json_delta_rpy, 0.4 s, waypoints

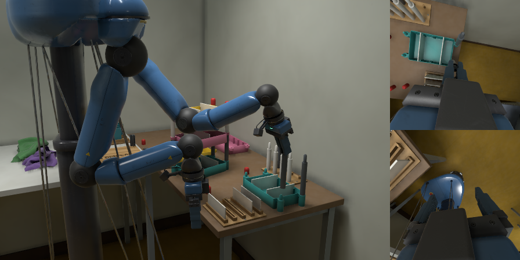R 263 -249 97, 7 -1 -100, -17 -99 0, 94. L 614 -86 234, 39 11 -91, 26 -97 -1, 10. Base. Camera 109 -1200 636, 15 95 -27, 99 -16 -1

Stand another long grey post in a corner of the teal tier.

{"right": {"position": {"x": 0.1, "y": 0.4, "z": 0.1}}, "left": {"position": {"x": -7.5, "y": -9.3, "z": -8.9}, "rotation": {"roll": -0.3, "pitch": -0.1, "yaw": -0.4}, "grip": 0.00}}
